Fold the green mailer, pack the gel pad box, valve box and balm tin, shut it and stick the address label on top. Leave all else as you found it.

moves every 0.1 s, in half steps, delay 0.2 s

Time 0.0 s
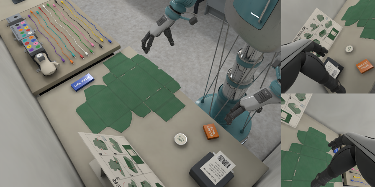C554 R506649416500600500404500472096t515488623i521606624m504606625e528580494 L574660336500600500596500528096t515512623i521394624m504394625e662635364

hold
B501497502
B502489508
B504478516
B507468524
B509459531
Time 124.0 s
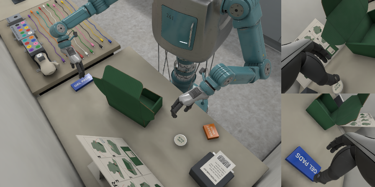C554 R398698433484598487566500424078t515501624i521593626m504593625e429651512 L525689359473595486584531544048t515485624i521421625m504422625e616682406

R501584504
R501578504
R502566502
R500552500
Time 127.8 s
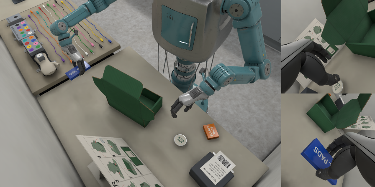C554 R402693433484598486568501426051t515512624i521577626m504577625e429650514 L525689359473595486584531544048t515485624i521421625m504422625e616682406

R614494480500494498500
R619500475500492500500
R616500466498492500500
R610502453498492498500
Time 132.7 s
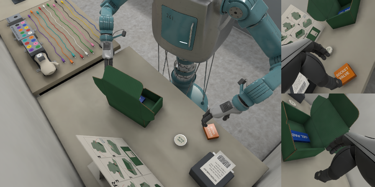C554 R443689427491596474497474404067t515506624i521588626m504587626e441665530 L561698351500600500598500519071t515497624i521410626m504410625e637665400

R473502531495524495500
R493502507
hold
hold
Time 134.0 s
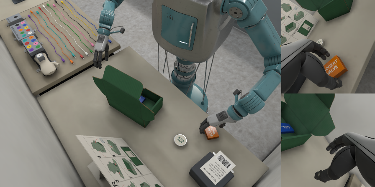C554 R434689437490595471469469410067t515506624i521588626m504587626e445664545 L562717351500600500598500519071t515497624i521410626m504410625e634670405

hold
L500500500
hold
hold
L500500498
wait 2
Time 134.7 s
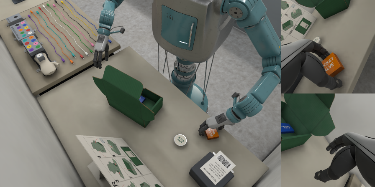C554 R434689437490595471469469410067t515506624i521588626m504587626e445664545 L562720351500600500598500519071t515497624i521410626m504410625e633671406

hold
Lt500493500i500504500m500505500
hold
Lt500493500i500504500m500505500
Lt500495500i500505500m500505500
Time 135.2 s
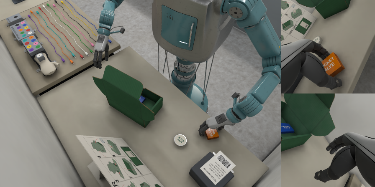C554 R434689437490595471469469410067t515506624i521588626m504587626e445664545 L562720351500600500598500519066t515494624i521412626m504412625e633671406

Lt500495500m500505500
Lt500496500i500505500m500505500
Lt500496500i500505500m500505500
Lt500496500i500505500m500505500
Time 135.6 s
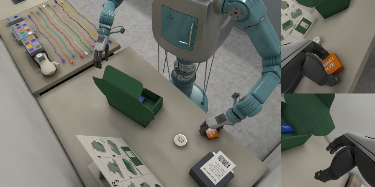C554 R434689437490595471469469410067t515506624i521588626m504587626e445664545 L562720351500600500598500519054t515487624i521417626m504419625e633671406

Li500505500m500505500
Lt500501500i500505500m500499500
Li500501500m499500500
Lt500495500i500502500m500502500
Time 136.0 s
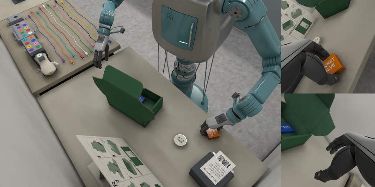C554 R434689437490595471469469410067t515506624i521588626m504587626e445664545 L562720351500600500598500519047t516485624i521422626m504423625e633671406

Lt500490499i500504499m500504499
Lt500488499i500506499m500504499
L500480500
L500444500t501489498i500507499m500505499
L500416500500498500500
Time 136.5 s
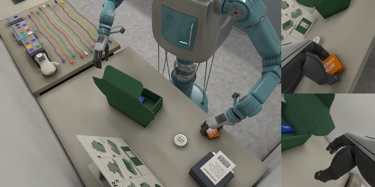C554 R434689437490595471469469410067t515506624i521588626m504587626e445664545 L562720351500600500598500519046t515484624i521423625m504423625e633671406

L500404500502492500500
L495406503502486500500e508482485
L484416512500482500500
L464434527500478500500
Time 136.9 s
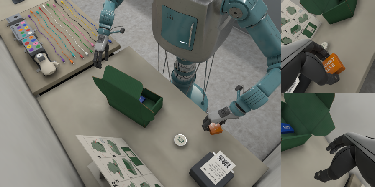C554 R434689437490595471469469410067t515506624i521588626m504587626e445664545 L562705351500600500598500521045t516484624i521424625m504423625e636666403

L439456544500476500500
L418478561500476500500
L403492573500474500500e434542482
L396498576502474500500e405556484
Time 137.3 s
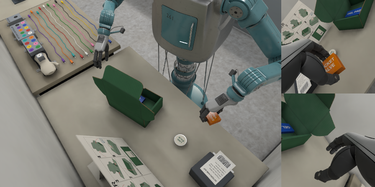C554 R434689437490595471469469410067t515506624i521588626m504587626e445664545 L557692355500600500594500534045t516484624i521424625m504423625e635666399

L391500571502472502500e385560487
L387502558500470502500e367556495
L382504548500470500500e354548505
L377508537500468500500e351534513
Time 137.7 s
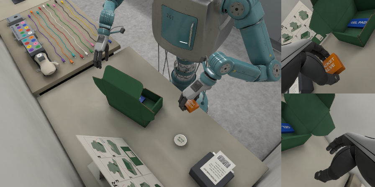C554 R434689437490595471469469410067t515506624i521588626m504587626e445664545 L533690372501600500584499554045t516484624i521424625m504423625e616676395

R500500500 L375512528500466500500
L372514522500468502500
L372516520500476502500e382482505
L401516514498486500500e421472487
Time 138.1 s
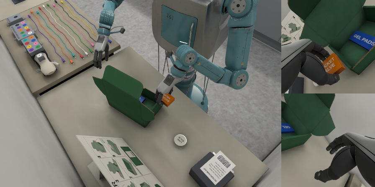C554 R434689437490595471469469410067t515506624i521588626m504587626e445664545 L507692380501600500569499572045t516484624i521424625m504423625e584683397

L453510503498494500500e466480487
L490504499500498502500
hold
hold
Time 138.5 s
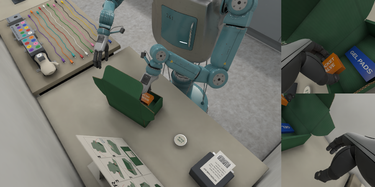C554 R434689437490595471469469410067t515506624i521588626m504587626e445664545 L487694383501600500560500580045t516484624i521424625m504423625e566679397

hold
L502534498e519504495
L504564499e533510499
L504580499
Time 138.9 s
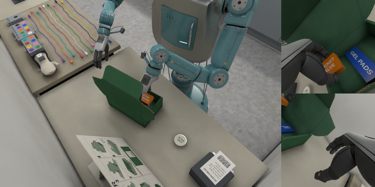C554 R434689437490595471469469410067t515506624i521588626m504587626e445664545 L487694382500600500559500580045t516484624i521424625m504423625e567679397

L502576500
L500568500
L500558500
L502544500
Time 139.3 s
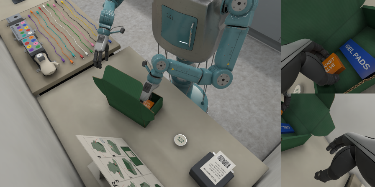C554 R434689437490595471469469410067t515506624i521588626m504587626e445664545 L488707382500600500559500580045t516484624i521424625m504423625e573682399

L502530500
hold
L498504500
hold
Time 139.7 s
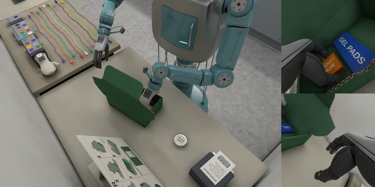C554 R434689437490595471469469410067t515506624i521588626m504587626e445664545 L488719382500600500560500580045t516484624i521424625m504423625e575684401

hold
L500498498t500492499i499505499m500503499
L500496498t500497500i500502500m500501500
Lt500501500i500499500m500499500
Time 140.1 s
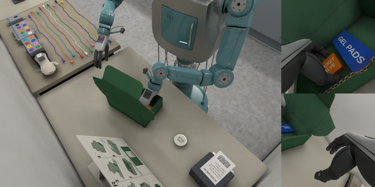C554 R434689437490595471469469410067t515506624i521588626m504587626e445664545 L488720382500600500560500580045t516484624i521424625m504423625e575684401

L500492500t500501500i500499500m500499500
L500470500t500502500i500498500m500498500
L500444500t500502500i500498500m500497500
L500418500t500505500i500494500m500494500
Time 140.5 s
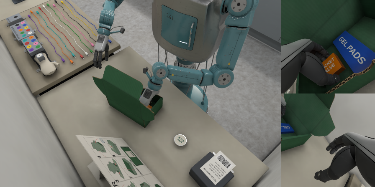C554 R434689437490595471469469410067t515506624i521588626m504587626e445664545 L488718382500600500560500580048t516486624i521422625m504422625e575684401

L502406500t500510500i500489500m500489500e473478474
L511408495t500512500i500487500m500488500
L526422488500502498500m500491500
L552444475
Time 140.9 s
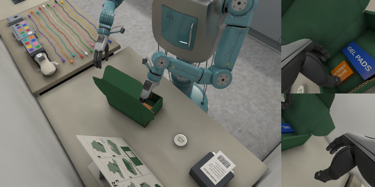C554 R434689437490595471469469410067t515506624i521588626m504587626e445664545 L488700382500600499560501580065t515493624i521413625m504413625e571681398

L576466462502502500500
L594486453502504500500
L603496446
L596498437
